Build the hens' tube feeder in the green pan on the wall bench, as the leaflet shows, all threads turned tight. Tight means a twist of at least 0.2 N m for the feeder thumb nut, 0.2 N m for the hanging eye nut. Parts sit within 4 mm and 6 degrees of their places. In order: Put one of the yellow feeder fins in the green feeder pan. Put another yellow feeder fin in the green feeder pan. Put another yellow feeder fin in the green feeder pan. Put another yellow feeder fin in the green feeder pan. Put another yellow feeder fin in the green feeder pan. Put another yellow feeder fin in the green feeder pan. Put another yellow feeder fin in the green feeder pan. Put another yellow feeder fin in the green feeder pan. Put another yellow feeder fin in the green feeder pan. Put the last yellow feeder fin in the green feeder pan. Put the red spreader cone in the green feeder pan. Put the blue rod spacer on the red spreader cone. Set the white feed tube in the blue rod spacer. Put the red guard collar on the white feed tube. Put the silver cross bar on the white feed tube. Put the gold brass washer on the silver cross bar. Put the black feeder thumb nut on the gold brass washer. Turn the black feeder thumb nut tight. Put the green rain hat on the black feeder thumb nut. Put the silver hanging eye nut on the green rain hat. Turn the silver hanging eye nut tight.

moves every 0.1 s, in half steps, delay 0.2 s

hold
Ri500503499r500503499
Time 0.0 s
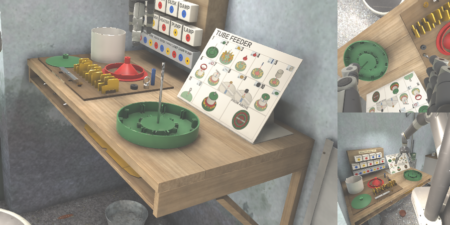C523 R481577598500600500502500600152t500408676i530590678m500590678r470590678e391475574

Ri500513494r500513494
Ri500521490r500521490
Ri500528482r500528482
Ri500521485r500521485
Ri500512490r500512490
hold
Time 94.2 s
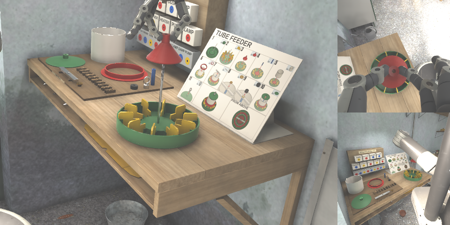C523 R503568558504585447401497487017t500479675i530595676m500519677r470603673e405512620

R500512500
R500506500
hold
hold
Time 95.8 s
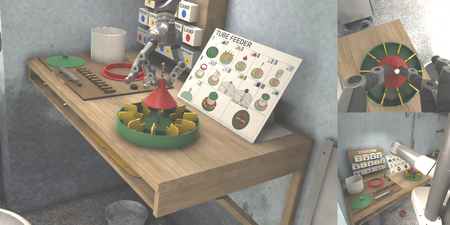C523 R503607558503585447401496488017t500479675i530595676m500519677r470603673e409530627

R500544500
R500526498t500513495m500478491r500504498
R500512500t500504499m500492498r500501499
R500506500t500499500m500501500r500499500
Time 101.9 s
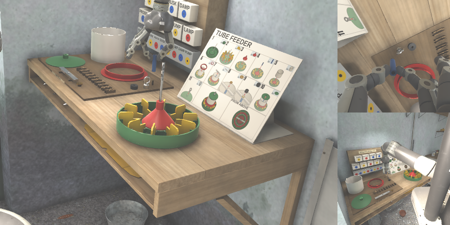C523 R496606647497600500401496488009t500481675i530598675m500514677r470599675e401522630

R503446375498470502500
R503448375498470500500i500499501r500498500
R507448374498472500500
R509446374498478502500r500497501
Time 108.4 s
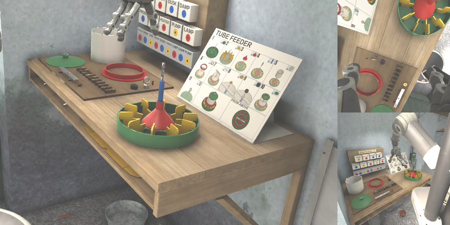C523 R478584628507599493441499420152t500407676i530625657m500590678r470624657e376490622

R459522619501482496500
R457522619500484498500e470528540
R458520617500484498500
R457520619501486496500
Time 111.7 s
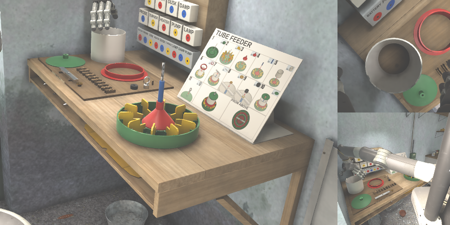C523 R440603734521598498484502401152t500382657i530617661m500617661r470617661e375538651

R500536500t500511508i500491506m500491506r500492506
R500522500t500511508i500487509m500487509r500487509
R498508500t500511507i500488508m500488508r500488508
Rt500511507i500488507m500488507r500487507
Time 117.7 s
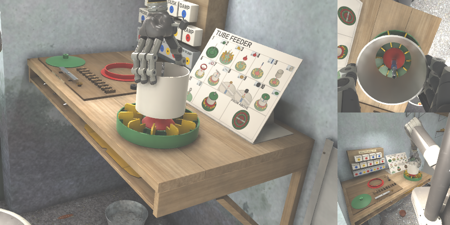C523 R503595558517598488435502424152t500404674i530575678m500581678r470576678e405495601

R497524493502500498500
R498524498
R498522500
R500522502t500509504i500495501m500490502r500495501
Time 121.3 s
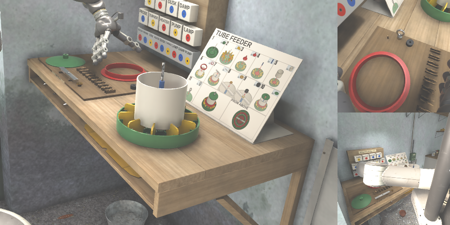C523 R459623681552576460441498419152t500380656i530619660m500618660r470618660e341547658

R489512533
R496504512502498500500
hold
hold
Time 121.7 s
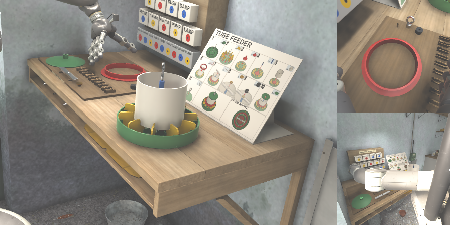C523 R456627690553575461442499419152t500380656i530619660m500618660r470618660e343552658

hold
Rt500504504i500501499m500496504r500501499
Rt500513511i500503498m500487510r500503498
Rt500522517i500504498m500477515r500504498
Rt500524517i500501501m500476515r500501500
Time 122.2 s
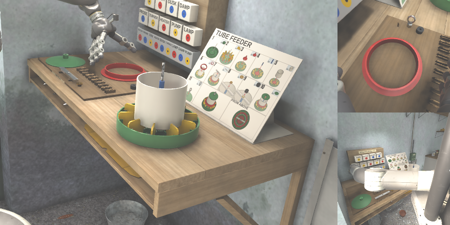C523 R456627690553575461442499419152t500381658i530619660m500617662r470619660e343551658

Ri500500501r500500501
Ri500502499r500501500
Rr500502499
Rm500498500r500503498
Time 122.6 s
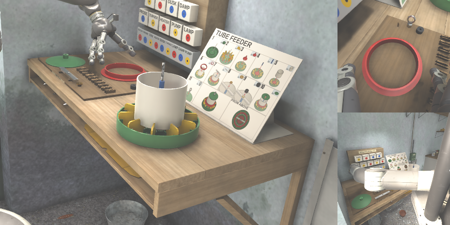C523 R456627690553575461442499419152t500404674i530622659m500593677r470621659e343551658

R500504500
R500522500
R500540500
R502542500
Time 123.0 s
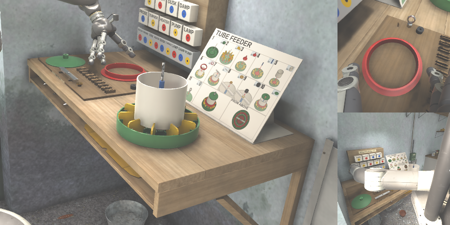C523 R456627690553575461442499419152t500407676i530625657m500590678r470625657e343552658

R500534498t500505500m500495500
R500520498t500512499m500488500
R500508500t500511499m500488500
Rt500505500m500499501
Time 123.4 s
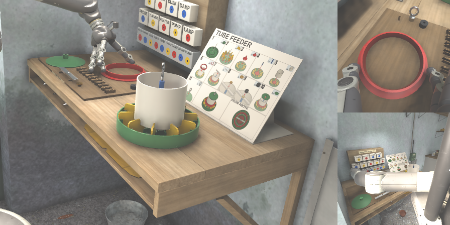C523 R456635690553575461442499419152t500410677i530625657m500587678r470626656e345557658

R498504500t500502503i500498502m500488505r500497503
Rt500508505i500494505m500478507r500493506
Rt500513505i500491508m500471506r500490508
R500502500t500515505i500491507m500475505
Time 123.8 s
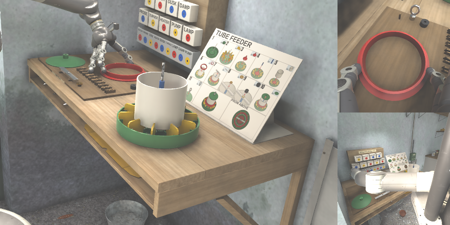C523 R456636690553575461442498418149t500413676i530624658m500585678r470626656e345557658

R500492500t500517505i500492506m500476504r500493506
R500474500i500492506r500492506
R501446496502502498500i500492505r500492506
R505424481502504498500i500492505r500492506
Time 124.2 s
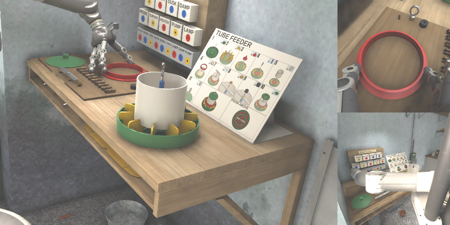C523 R456634690552576461442498418147t500412677i530614666m500582679r470620661e344555658

R516414452500508498500r500492505
R526416423500514500500i500493504r500492505
R531430404500518500500i500494503m500477504r500492505
R535442392498520500500r500492505
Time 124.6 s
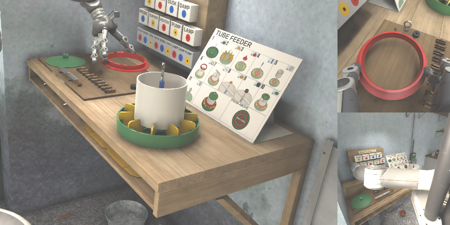C523 R458618683551575459439499421147t500412677i530605671m500582679r470610668e342543657

R535448390498518500500i500496502r500492505
R537448390498516500500i500496502r500492504
R537446390498514500500
R537444392500510500500
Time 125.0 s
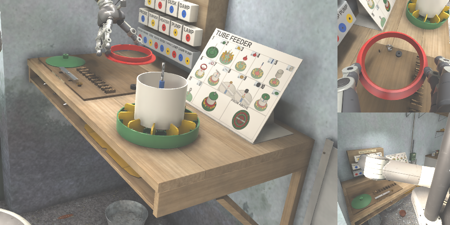C523 R466605659545576453429499430147t500412677i530599674m500582679r470601674e345533655

R537442392500508500500i500498501r500497501
R535442394498508500500
R537442394498506500500
R538444395498506500500
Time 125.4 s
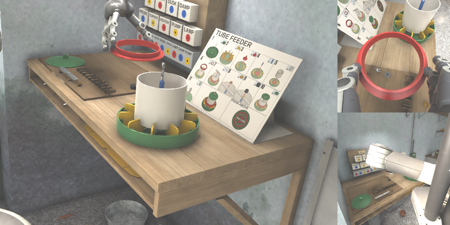C523 R474592634541576450424499435147t500412677i530596676m500582679r470596676e350523651

R539448389498508498500e540458474
R540456387500508498500e547462473
R540466387500510500500e554474476
R542476385498514500500e564484476
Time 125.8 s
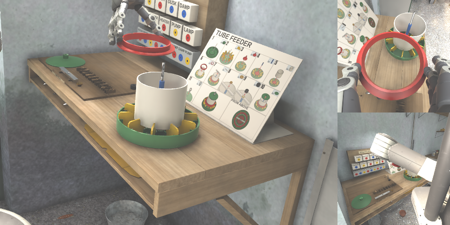C523 R483581610539576448420499439147t500412677i530596676m500582679r470595676e359513646

R542492383498516500500e570496476
R542504385500516500500
R538508397500516498500
R531510416500514498500
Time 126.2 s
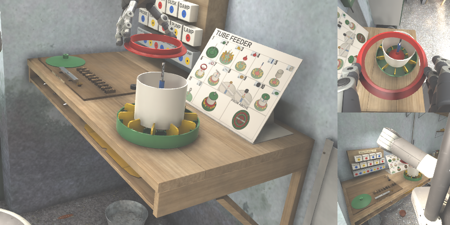C523 R492577584532576443414498448147t500412677i530596676m500582679r470595676e376511640

R518512446498508498500
R508518475
R501542494500500500500
R500560500
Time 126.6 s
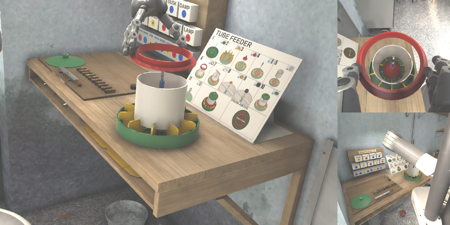C523 R498580567528576441410499456147t500412677i530596676m500582679r470595676e385513637

R500560498
R498546500
R498522502
hold
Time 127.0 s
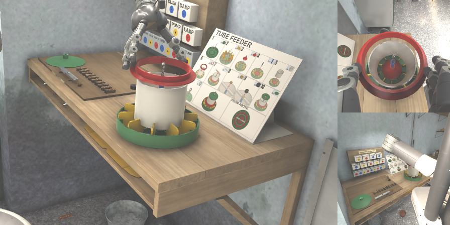C523 R498592567528576441410498456147t500412677i530596676m500582679r470595676e387519638

R500500500
hold
R500500500498502500500
R502498502494502497500
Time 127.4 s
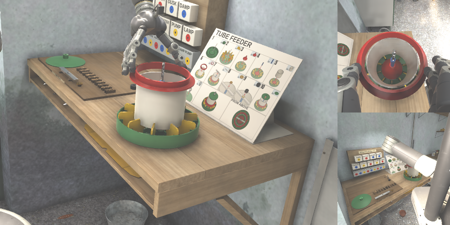C523 R498594567528576441410499456147t500412677i530596676m500582679r470595676e387519639

R504500503490502497500
R502508502t500518505i500499500m500478504
R500516500
R498516498
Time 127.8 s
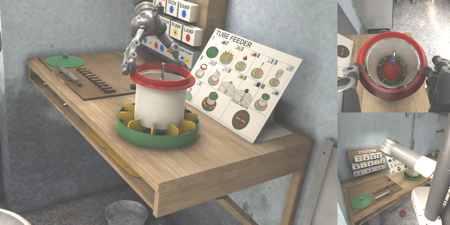C523 R498594568528573437410498457147t500412677i530596676m500582679r470595676e387524641

R498514498
hold
R500502500
hold
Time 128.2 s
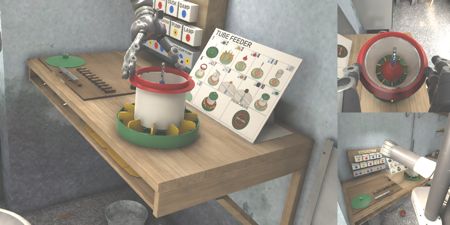C523 R498597567528572437410498457147t500413677i530595676m500583679r470595676e387525641

hold
R500518500
R500540500
R500560500
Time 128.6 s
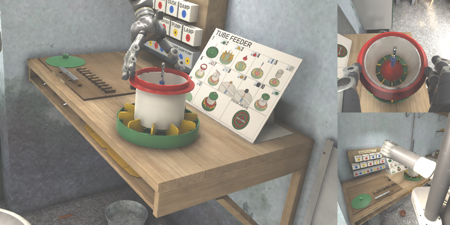C523 R498598567528572437410498457147t500413677i530595676m500583679r470595676e388526641

R500572500
R500576500
R500570500
R500550500
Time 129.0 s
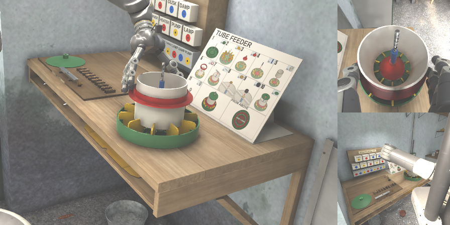C523 R498612567528572437409498458147t500413677i530595676m500583679r470595676e390535643

R498528500t500512503m500482503
R498512500t500504501m500494501
R500506500t500499500m500501500
Rt500498500m500502500
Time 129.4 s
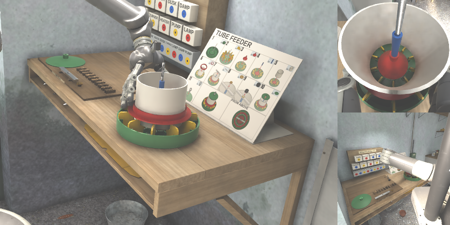C523 R498622567528572437409498458147t500413677i530595676m500584678r470595676e391539643

Rt500498500m500503501
hold
Ri500504498m500502501r500504498
R498496502t500498500i500516491m500502500r500515492
R495480509t500497500i500520489r500517491
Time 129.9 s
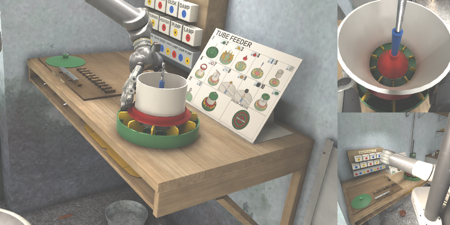C523 R498622567528572437410498457152t500411677i530595676m500588679r470595676e392539643

R489460519t500497499i500520488r500516490
R486440526i500515489r500515490e473460504
R485430530500498502500i500510492r500513490
R484440526502494502500i500507494r500510492
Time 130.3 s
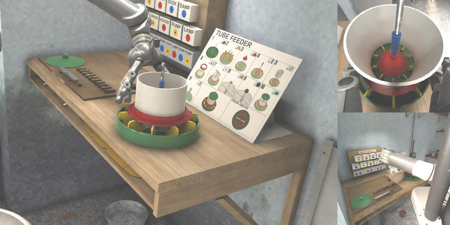C523 R497616570528572437410498457152t500408676i530616664m500590679r470612667e387534644

R478456523506484503500t500504500m500497500r500506495
R460474538511462508500t500512500m500489500e436426498
R439486555516440515500r500501499e415404487
R432496562516434517500t500510499m500490499e422392468
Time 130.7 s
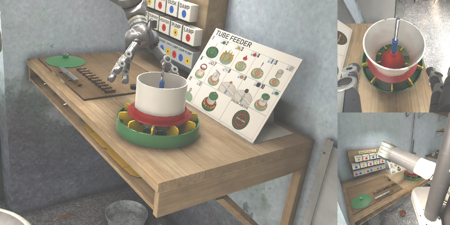C523 R492604577533575443415498448152t500410676i530624657m500588679r470625657e377520644

R436504559513436518500t500508499m500491499e443394451
R441510558511436520500t500507499m500490499e463400438
R441514558509436524500t500507500m500489500e482404422
R441516558506436525500t500507500m500488500e500412411
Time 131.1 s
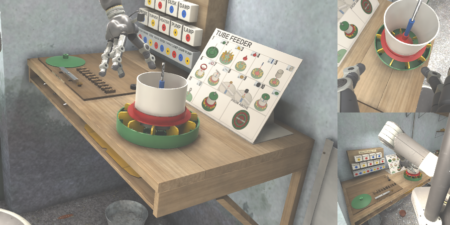C523 R478604591544585472451496413128t500422676i530625657m500574678r470624657e363497634

R443516558504434527500t500507500m500488500
R435520567501426531500t500508500m500488500
R425528580495414534500t500508500m500488500
R418534588489404533500t500508500m500488500
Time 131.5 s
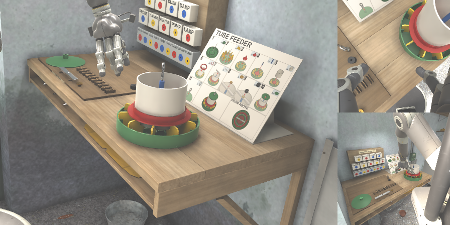C523 R464608605535594496502495400106t500430676i530625657m500560678r470624657e364480615

R415536592486400528500t500509500m500488495
R413536592487400520500t500509500m500488489
R411538590488398512500t500510500m500487483
R413538590491398507500t500510500m500489487e493508517
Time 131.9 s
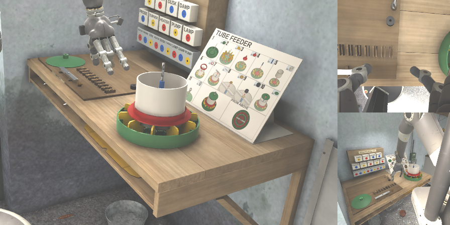C523 R445616625513599504570494429083t500438676i530625657m500545676r470624657e366478611

R413538590491398503500t500510499m500490492
R411538590494398501500t500511492m500490497
R416538584496402501500t500512488m500494499
R433532569496420501500t500512484m500495500
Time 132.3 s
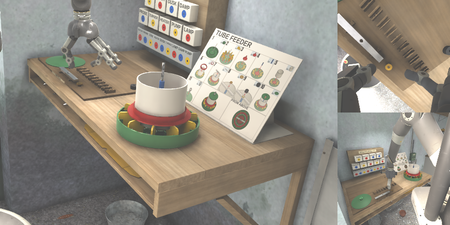C523 R425624646506600503600494502058t500449676i530625657m500531661r470624657e364480615

R454524550498446500500t500512487m500497500
R474514526500470500500t500509492m500497500
R491506507t500507497
Rt500506500
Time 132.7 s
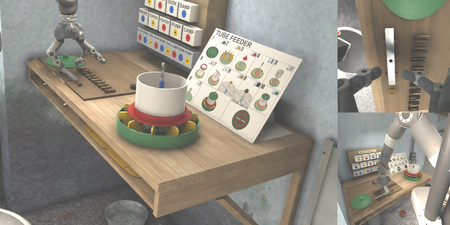C523 R412631659505600502584495553036t500465659i530625657m500525660r470624657e364483619

Rt500505501
Rm500499500
R500510498t500504499i500499501m500496498r500498502
R500530500t500500499i500500499m500498499r500500501
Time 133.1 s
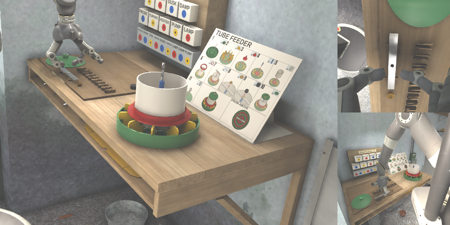C523 R411631660504600503583495555028t500472658i530625657m500523660r470624657e364483619

R500540500t500502499i500498502m500496498r500497503
R502538500t500500501i500501499m500501501r500501499
R500524500t500504501m500497501
R500510500t500505501m500497502
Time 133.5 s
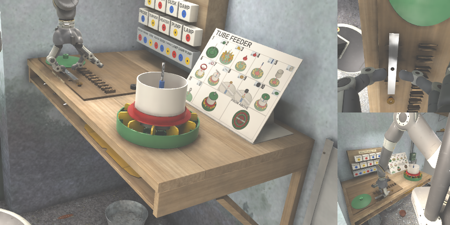C523 R411638660504600502583495555023t500473657i530621660m500520659r470623659e367487623

R500502500t500505500m500496501
Rt500505500m500495500
Rt500500499m500499499
Rt500502498i500500499m500494496r500501499
